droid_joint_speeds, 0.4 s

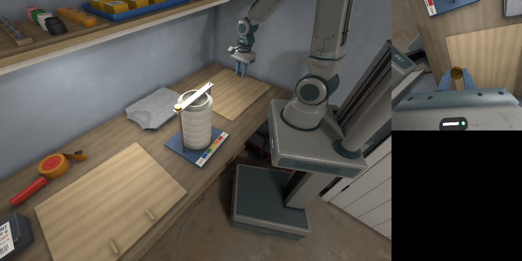R joints 36 9 -2 130 1 42 -93, 337 -217 251, -1 1 -100, 81 -58 -1, 27. Torso joints 595. Base. Camera 368 668 736, 17 -67 -73, -98 -21 -3

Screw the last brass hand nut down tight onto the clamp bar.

[-0.30, -0.22, 0.19, -0.25, -0.02, 0.47, 0.51, 0.84, 0.000, 0.000, 0.000, 0.000]
